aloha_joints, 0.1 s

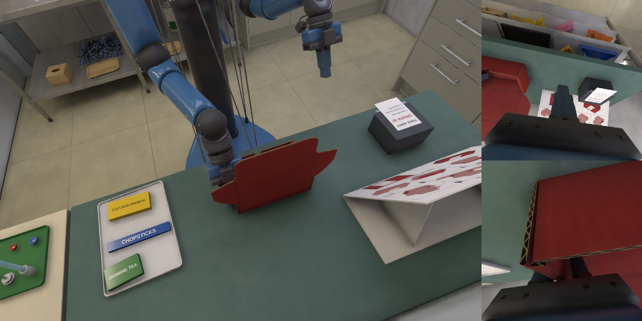R joints -17 10 84 -12 -59 20, 609 -94 848, 59 -1 -81, 0 100 -1, 30. L joints 15 -19 142 8 -94 -13, 391 270 993, 50 0 -86, 0 100 0, 0. Torso joints 734. Base. Camera 931 -118 1514, -55 10 -83, 32 94 -10
[0.269, -0.323, 2.474, 0.135, -1.637, -0.220, 0.00, -0.301, 0.170, 1.459, -0.212, -1.034, 0.356, 0.32, 0.734, 0.000, 0.000, 0.000]

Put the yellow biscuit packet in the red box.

[0.269, -0.323, 2.473, 0.135, -1.637, -0.220, 0.00, -0.301, 0.169, 1.468, -0.211, -1.043, 0.353, 0.32, 0.734, 0.000, 0.000, 0.000]
